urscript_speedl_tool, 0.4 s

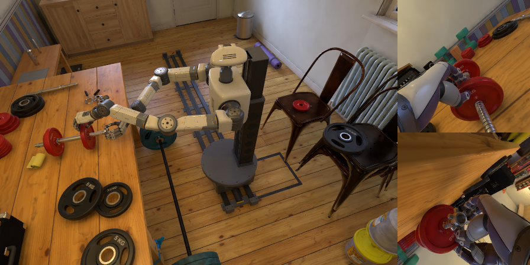R -578 946 892, -98 0 -22, 20 37 -91, 51, tips 15 18 124, 21 87 125, 4 82 125, -12 75 122, -28 70 109. L -683 881 875, -41 91 1, 91 41 5, 19, tips 15 -33 123, 22 -68 126, 4 -66 126, -13 -65 122, -28 -61 109. Base. Camera 1806, -4 74 67, 100 6 0

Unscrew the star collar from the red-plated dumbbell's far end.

speedl(in_tool([0.000, 0.000, 0.000, 0.00, 0.00, 0.00]), a=5) # right
rq_move(154) # right
set_thumb([0.003, 0.032, -0.007]) # right
set_index([0.000, -0.022, 0.000]) # right
set_middle([0.000, -0.009, 0.000]) # right
set_ring([0.000, 0.015, 0.000]) # right
set_little([0.000, 0.034, 0.000]) # right
speedl(in_tool([0.000, 0.000, 0.000, 0.00, 0.00, 0.00]), a=5) # left
rq_move(244) # left
set_thumb([0.000, 0.000, 0.000]) # left
set_index([0.000, 0.000, 0.000]) # left
set_middle([0.000, 0.000, 0.000]) # left
set_ring([0.000, 0.000, 0.000]) # left
set_little([0.000, 0.000, 0.000]) # left
set_base([0.000, 0.000, 0.000])
